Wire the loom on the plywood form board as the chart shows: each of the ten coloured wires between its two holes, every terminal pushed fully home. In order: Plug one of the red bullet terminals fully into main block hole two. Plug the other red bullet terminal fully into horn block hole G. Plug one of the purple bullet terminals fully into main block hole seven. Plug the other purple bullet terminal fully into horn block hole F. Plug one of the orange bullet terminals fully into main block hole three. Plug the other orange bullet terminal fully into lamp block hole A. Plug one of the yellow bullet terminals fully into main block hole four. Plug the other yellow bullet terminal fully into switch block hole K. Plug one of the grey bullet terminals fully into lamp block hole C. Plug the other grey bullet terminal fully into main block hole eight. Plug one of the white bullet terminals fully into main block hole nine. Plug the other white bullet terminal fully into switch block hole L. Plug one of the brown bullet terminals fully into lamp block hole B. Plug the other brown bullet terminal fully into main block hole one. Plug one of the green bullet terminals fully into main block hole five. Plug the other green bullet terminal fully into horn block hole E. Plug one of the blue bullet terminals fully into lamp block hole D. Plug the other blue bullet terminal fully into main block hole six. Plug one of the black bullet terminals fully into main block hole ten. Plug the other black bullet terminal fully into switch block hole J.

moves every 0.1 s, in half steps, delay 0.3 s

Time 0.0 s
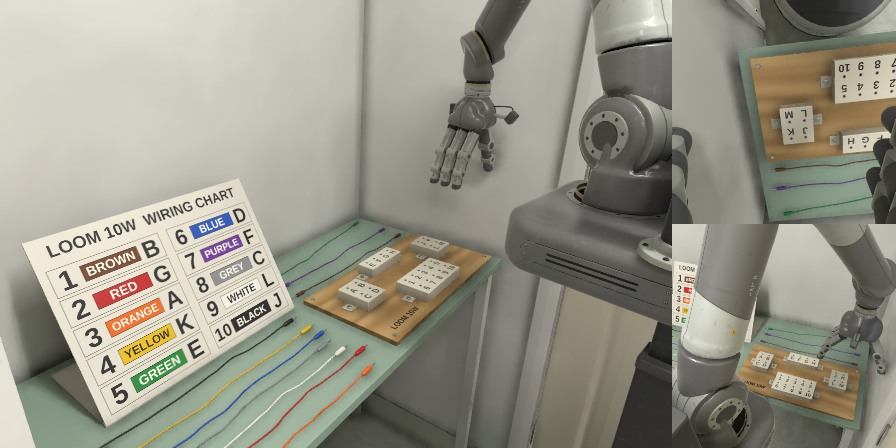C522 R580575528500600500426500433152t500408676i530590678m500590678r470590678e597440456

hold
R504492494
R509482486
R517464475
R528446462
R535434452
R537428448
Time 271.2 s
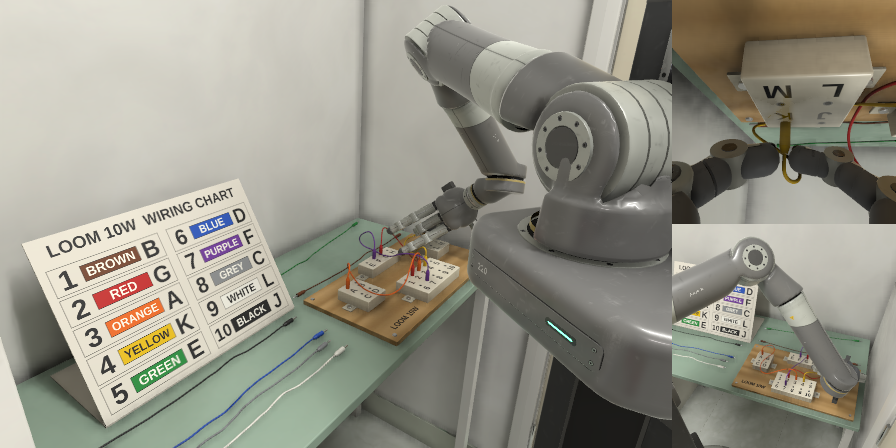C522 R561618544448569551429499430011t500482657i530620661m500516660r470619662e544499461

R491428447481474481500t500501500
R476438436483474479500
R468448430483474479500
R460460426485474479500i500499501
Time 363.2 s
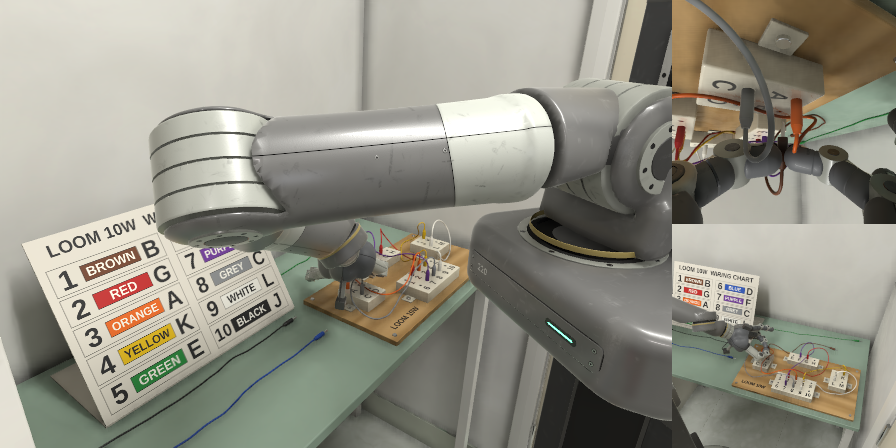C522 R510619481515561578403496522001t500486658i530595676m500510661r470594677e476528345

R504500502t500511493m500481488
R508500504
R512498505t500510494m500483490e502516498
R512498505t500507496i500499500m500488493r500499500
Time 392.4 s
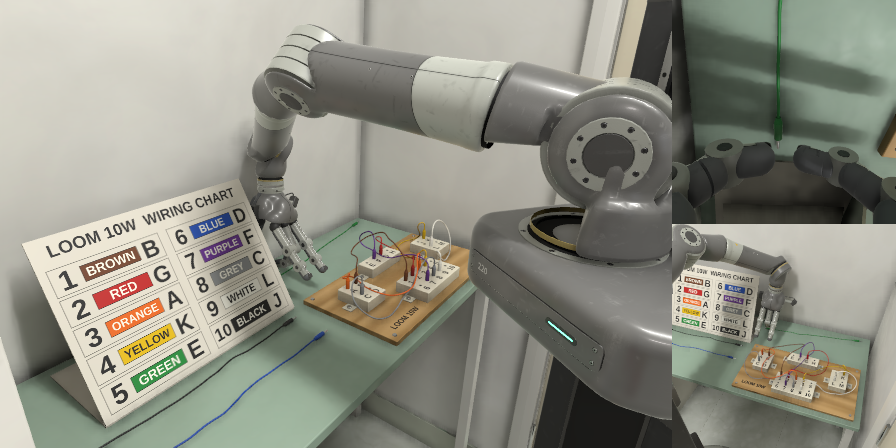C522 R463627499499599485584493447014t500481658i530622660m500517660r470622659e490512426

R500524500500500500500
R500512500
R500506500i500502498
Ri500503498
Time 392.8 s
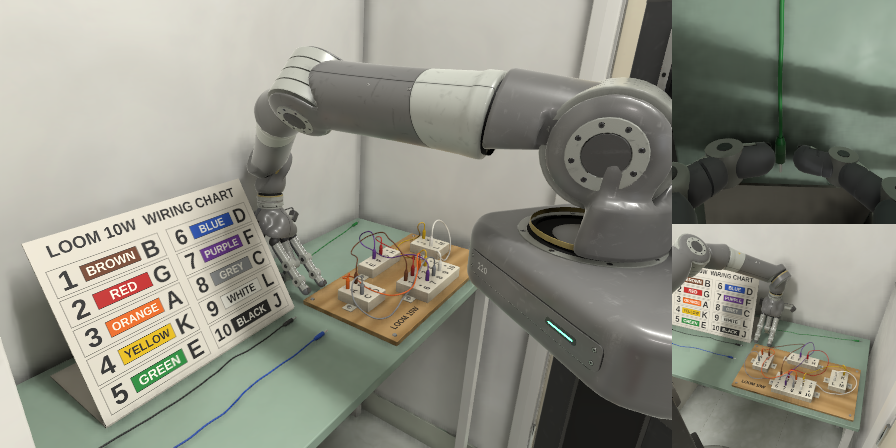C522 R462635498499599484584492446014t500481658i530622659m500517660r470622659e491519428

hold
Ri500503497
hold
Rt500504500i500500499m500496500r500503497
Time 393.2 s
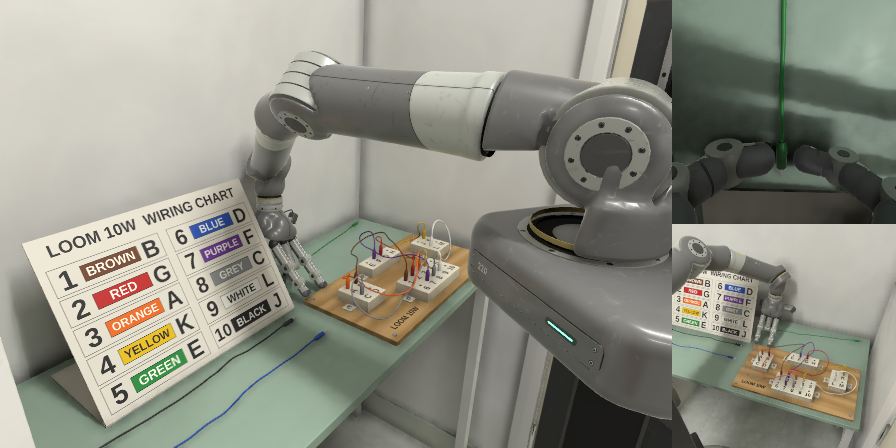C522 R462635498500599484584491446013t500481657i530624657m500517660r470622659e491519428

Ri500499501m500495500
Rt500504501m500495500
Rt500504501m500495500r500503497
Rm500495500
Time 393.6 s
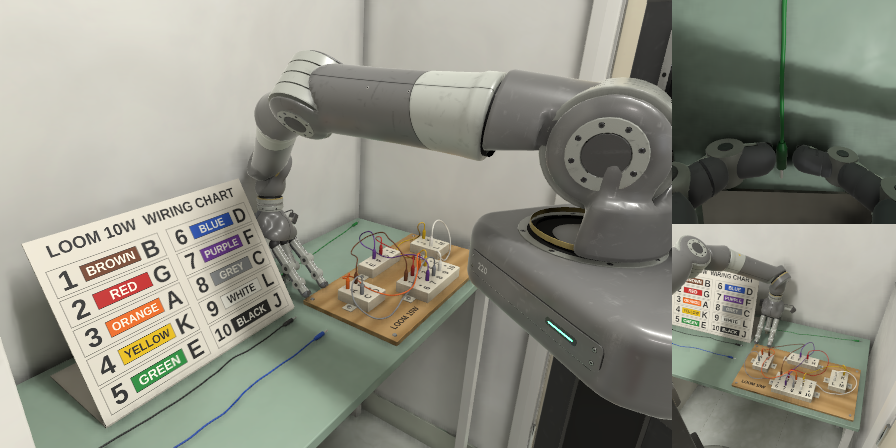C522 R462635498499599484584492446008t500483657i530626656m500515660r470622660e491519428

Rt500504500m500495500
Rt500500499i500498501m500497498r500503497
Rt500501498i500495505m500495496r500501499
Ri500493506r500499500
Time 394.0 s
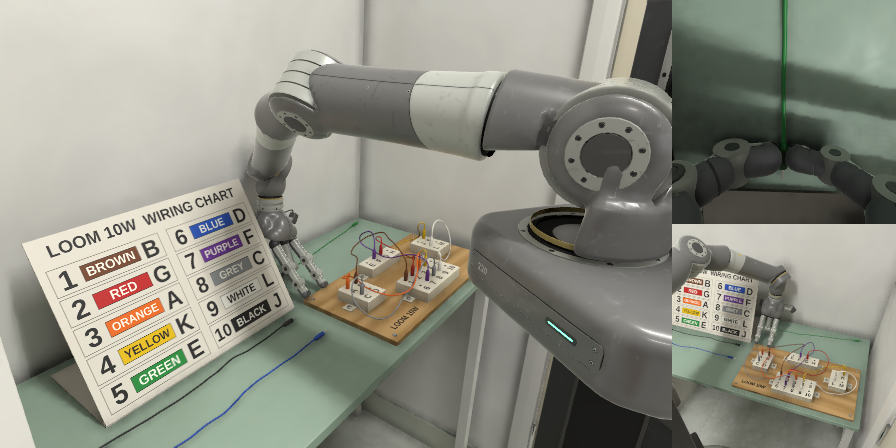C522 R462635498499599484584492446002t500486658i530625656m500511661r470621660e491519428

R500500500t500504498m500494497
R500496500i500495504r500500499
R500488498t500505498i500496503r500502499
R504482498i500499501m500493497r500502498
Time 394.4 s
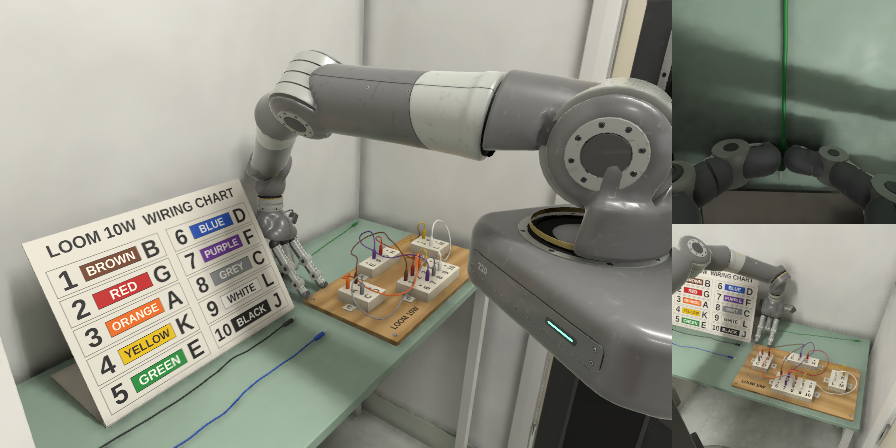C522 R463635498500599484584491446002t500485658i530621660m500510660r470616664e491519428

R510478497t500505497i500501500m500492496r500501499
R518478493500500500500i500499500r500497502
R527484488498498496500t500504498i500496503m500493497r500492505
R531488486496494494500i500492505r500492505
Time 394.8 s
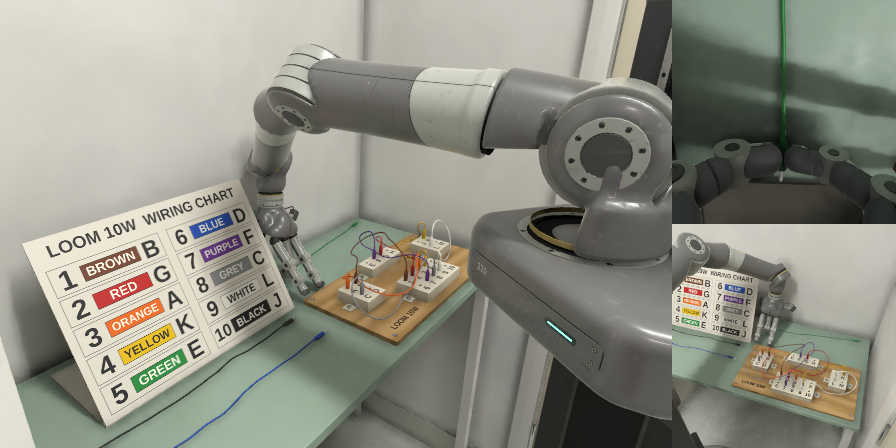C522 R464632498499599484584492446001t500486658i530615665m500510660r470616664e490516427

R533496484494494492500i500492505r500492505
R533500484494494492500i500495503m500493496r500492505
R527506488496496494500t500505497i500494503r500492505
R516510493498498496500i500494503r500492504
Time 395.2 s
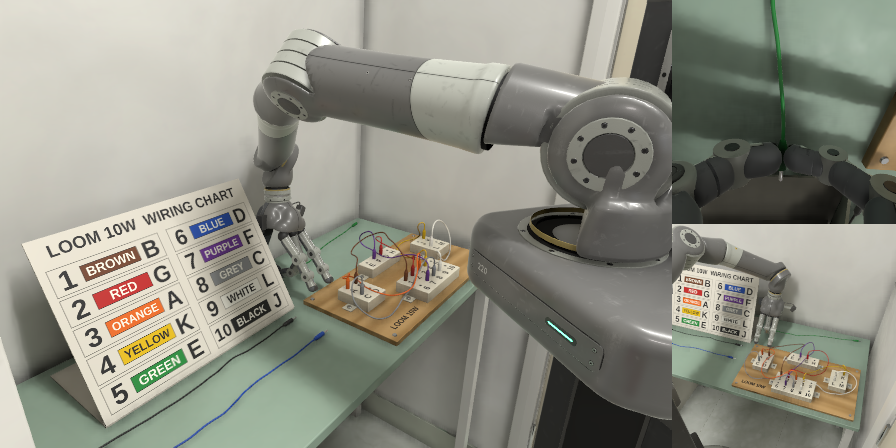C522 R470629495504598482585487449001t500486658i530607670m500510661r470608669e489512425

R508512496
R502510498i500494503r500496502
R500506500i500494503r500496502
hold
